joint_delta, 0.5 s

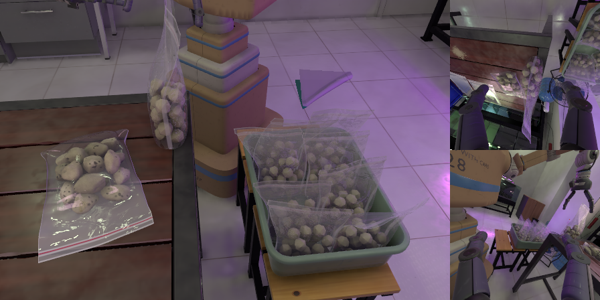R joints 69 36 -51 72 -81 56 88, 391 -108 852, -34 94 -7, 86 34 37, 126, tips 0 -74 146, 0 74 147. L joints 148 26 -122 90 -76 19 109, 526 296 957, 44 11 -89, -72 64 -28, 126, tips 0 73 146, 0 -73 147. Torso joints 290. Camera 996 829 1225, -57 -46 -68, -62 78 0

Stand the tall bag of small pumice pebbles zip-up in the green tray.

R500500501501500500500500 L417509440335562499357487t500492500i500509500
